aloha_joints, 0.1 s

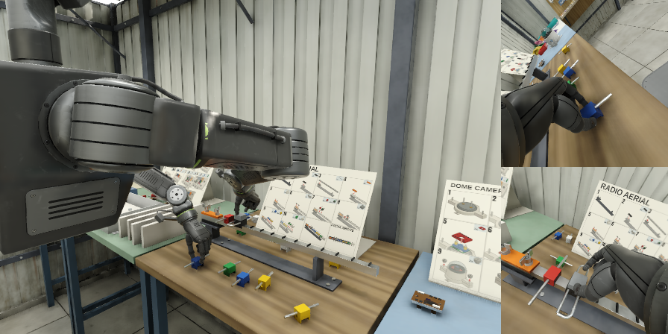R joints 80 11 -103 76 45 -43 97, 608 89 140, 1 41 -91, 100 0 1, 17, tips 12 22 103, 12 65 105, 5 38 53, -9 36 47, -18 35 43. L joints 72 45 -110 97 105 -30 -53, 435 113 28, 0 -1 -100, -5 100 -1, 14, tips 13 -20 104, 13 -56 106, 5 -37 62, -8 -34 55, -18 -32 50. Torso joints 833. Base. Camera -89 -552 454, 75 64 -17, 65 -76 -1
[1.255, 0.790, -1.924, 1.696, 1.830, -0.527, -0.929, 0.17, 0.013, -0.020, 0.104, 0.013, -0.056, 0.106, 0.005, -0.037, 0.062, -0.008, -0.034, 0.055, -0.018, -0.032, 0.050, 1.396, 0.191, -1.797, 1.324, 0.784, -0.755, 1.690, 0.21, 0.012, 0.022, 0.103, 0.012, 0.065, 0.105, 0.005, 0.038, 0.053, -0.009, 0.036, 0.047, -0.018, 0.035, 0.043, 0.833, 0.000, 0.000, 0.000]

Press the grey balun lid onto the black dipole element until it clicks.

[1.257, 0.791, -1.925, 1.698, 1.828, -0.527, -0.926, 0.00, 0.013, -0.023, 0.104, 0.013, -0.051, 0.106, 0.006, -0.037, 0.062, -0.009, -0.034, 0.055, -0.018, -0.032, 0.050, 1.442, 0.200, -1.806, 1.356, 0.824, -0.771, 1.693, 0.25, 0.012, 0.017, 0.103, 0.013, 0.064, 0.105, 0.005, 0.037, 0.056, -0.009, 0.036, 0.049, -0.018, 0.034, 0.045, 0.832, 0.000, 0.000, 0.000]
